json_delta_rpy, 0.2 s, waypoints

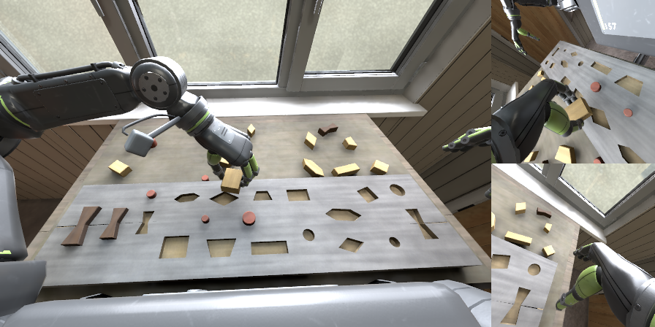R 279 -470 160, 1 0 -100, 99 -16 1, 96, tips 15 -12 123, 21 106 124, 4 106 125, -13 107 122, -28 104 102. L 306 16 115, 1 0 -100, 29 96 0, 35, tips 15 -20 124, 23 -71 125, 6 -70 126, -10 -41 57, -22 -41 52. Base. Head -2 51. Camera 96 -5 426, 63 -2 -78, -4 -100 0

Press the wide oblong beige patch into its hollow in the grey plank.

{"right": {"position": {"x": -0.2, "y": 0.1, "z": -0.1}}, "left": {"position": {"x": -28.2, "y": 28.4, "z": -1.5}, "rotation": {"roll": 0.5, "pitch": 0.6, "yaw": -17.0}, "grip": 0.21, "thumb": {"thumb_x": 2.1, "thumb_y": -36.0, "thumb_z": -12.0}, "index": {"index_x": -1.5, "index_y": 17.7, "index_z": -4.9}, "middle": {"middle_x": -0.4, "middle_y": 18.7, "middle_z": -7.1}, "ring": {"ring_x": -0.1, "ring_y": 0.0, "ring_z": -0.2}, "little": {"little_x": 0.1, "little_y": -0.7, "little_z": -1.3}}}
